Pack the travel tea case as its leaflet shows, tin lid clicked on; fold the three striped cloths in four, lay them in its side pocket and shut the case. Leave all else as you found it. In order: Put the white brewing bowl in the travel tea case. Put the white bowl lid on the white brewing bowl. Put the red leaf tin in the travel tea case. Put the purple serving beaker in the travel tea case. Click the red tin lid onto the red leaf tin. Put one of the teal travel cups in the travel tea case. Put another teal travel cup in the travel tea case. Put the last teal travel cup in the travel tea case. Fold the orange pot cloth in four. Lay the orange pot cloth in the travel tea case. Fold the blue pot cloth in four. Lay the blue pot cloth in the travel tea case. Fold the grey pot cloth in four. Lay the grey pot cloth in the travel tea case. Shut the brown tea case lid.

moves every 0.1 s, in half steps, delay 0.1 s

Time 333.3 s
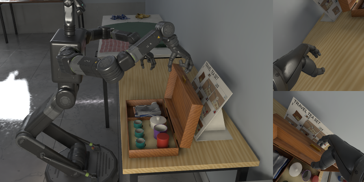C527 R551638572485599499598515510069t515505624i524589625m507589625r490540566l479539560e472621544 L516692715500600500407500537045t515483625i524423625m506423626r490460566l479461560e436647779

R542526503499504510500
R524538501497504510500
R508550500498502508500e509514511
R496552500500500508500e498516496
R492546498500500506500e500518494
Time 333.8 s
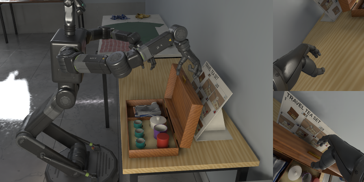C527 R558647573477597498597524506070t515505624i524589625m507589625r490540566l479539560e476623550 L516692715500600500407500537045t515483625i524423625m506423626r490460566l479461560e436646779

R492538500500500506500e502520498
R496524500500500504500e502512500
R496512500
hold
hold
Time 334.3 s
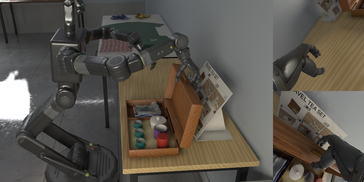C527 R557654572473596498596527506070t515505624i524589625m507589625r490540566l479539560e476626549 L516692715500600500407500537045t515483625i524423625m506423626r490460566l479461560e436647779

hold
hold
Rt500505500i500495500m500495500
R494496498t500511500m500495499r500500499l500500499
R492496498t500502500i500498500m500498500l500501500
R490494497t500505500i500497500m500497500l500501500
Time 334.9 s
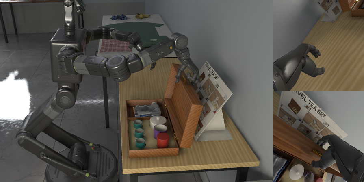C527 R557654572473596498596527506058t515512624i524585625m506585625r490540566l479539559e476626548 L516692715500600500407500537045t515483625i524423625m506423626r490460566l479461560e436647779

R488494499t500498500i500499500m500499500l500500501
R486492499
R486492501i500499500m500499500
R486492501i500498500m500498500
R484492499r500500501
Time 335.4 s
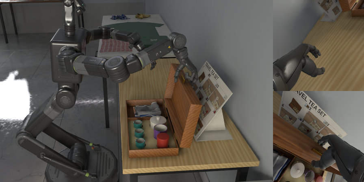C527 R554653572473596498596527506060t515510624i524585625m506585625r490540566l478539560e475626546 L516692715500600500407500537045t515483625i524423625m506423626r490460566l479461560e436647779

R484492499i500497500m500497500
R484494499
R486494499t500502500i500498500m500499500
R486494499t500507500i499497500m500497500r500500498l501500498
R486494499t500501500i500499500m500499500r500500499l501500500
